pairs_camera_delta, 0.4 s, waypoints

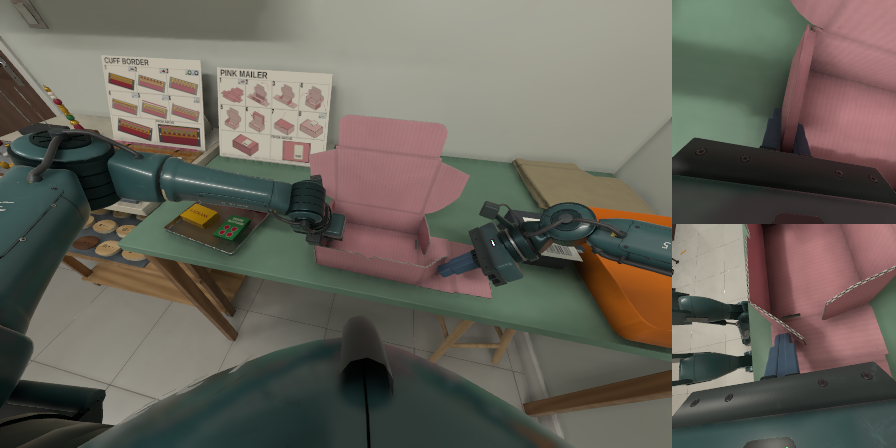R 233 99 489, -67 47 58, 19 -64 74, 0. L -26 31 585, 11 32 94, 97 17 -17, 9. Base. Head 5 46. Camera 460, 0 -70 -72

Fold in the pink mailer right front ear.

R: position x=-34 y=-22 z=+20 rotation rx=-2.7 ry=+2.3 rz=-3.8 | L: position x=+1 y=+0 z=+0 rotation rx=+0.6 ry=+0.5 rz=+0.2 grip=-9 | base forward=+0 left=+0 turn_left=+0.0
